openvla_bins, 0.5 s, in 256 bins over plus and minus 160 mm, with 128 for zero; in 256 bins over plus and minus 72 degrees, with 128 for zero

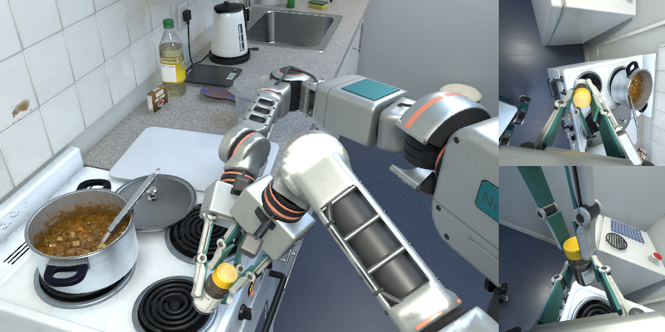R -60 208 805, -19 91 -37, -90 -31 -29, 41. L -33 168 764, -43 65 63, -68 -69 25, 37. Camera 807, 0 -82 -57

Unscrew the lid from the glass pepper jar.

128 128 128 128 128 128 56 129 126 127 163 75 78 0
